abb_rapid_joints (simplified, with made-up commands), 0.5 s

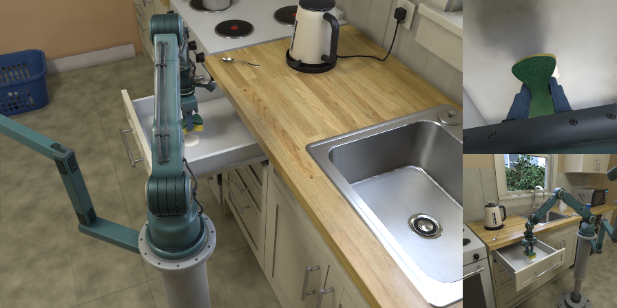R joints -26 51 89 0 40 71, 475 229 831, 0 0 -100, -71 -71 0, 30. Camera -512 -380 1731, 67 31 -67, 40 -92 -3
MoveAbsJ [-25.6,50.8,89.0,-0.2,40.2,70.6], v10, fine, tool0;
g_MoveTo 30.3;

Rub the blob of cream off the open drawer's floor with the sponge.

MoveAbsJ [-25.7,57.3,86.8,-0.2,35.8,70.7], v150, fine, tool0;
g_MoveTo 28.6;
